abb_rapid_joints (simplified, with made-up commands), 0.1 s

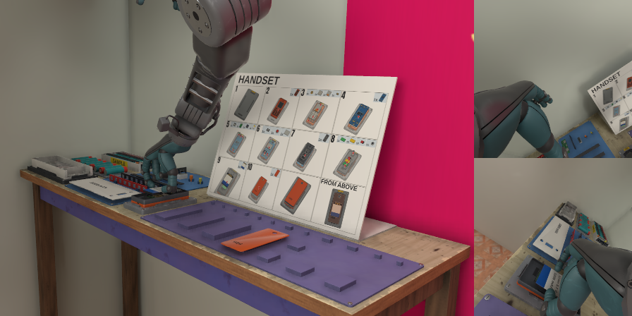R joints 15 54 -70 110 67 -39 -49, 249 -130 27, -6 -1 -100, 0 100 -1, 22, tips 17 21 107, 17 71 108, 6 45 63, -10 43 56. L joints 102 20 -88 133 68 -101 111, 340 -21 445, 0 0 -100, -100 0 0, 96, tips 15 12 123, 21 -106 124, 4 -106 125, -13 -107 122. Torso joints 561. Base. Camera -343 -997 296, 68 71 -18, 73 -69 2
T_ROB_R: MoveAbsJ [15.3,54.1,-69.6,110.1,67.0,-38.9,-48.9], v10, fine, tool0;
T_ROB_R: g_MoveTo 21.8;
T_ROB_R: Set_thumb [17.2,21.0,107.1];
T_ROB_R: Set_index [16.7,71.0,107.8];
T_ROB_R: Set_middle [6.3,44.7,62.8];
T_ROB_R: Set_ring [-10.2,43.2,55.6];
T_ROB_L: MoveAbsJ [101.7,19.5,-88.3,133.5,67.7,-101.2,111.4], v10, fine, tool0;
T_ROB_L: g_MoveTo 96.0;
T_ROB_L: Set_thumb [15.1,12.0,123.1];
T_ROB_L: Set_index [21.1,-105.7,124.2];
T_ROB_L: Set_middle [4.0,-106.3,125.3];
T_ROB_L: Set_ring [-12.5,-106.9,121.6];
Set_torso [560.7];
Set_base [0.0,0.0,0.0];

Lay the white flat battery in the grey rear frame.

T_ROB_R: MoveAbsJ [15.1,53.3,-69.9,109.6,64.5,-38.9,-47.9], v50, fine, tool0;
T_ROB_R: g_MoveTo 6.6;
T_ROB_R: Set_thumb [16.6,29.2,104.4];
T_ROB_R: Set_index [18.1,63.0,104.7];
T_ROB_R: Set_middle [6.3,44.8,62.7];
T_ROB_R: Set_ring [-10.2,43.3,55.5];
Set_base [-0.1,0.0,0.0];
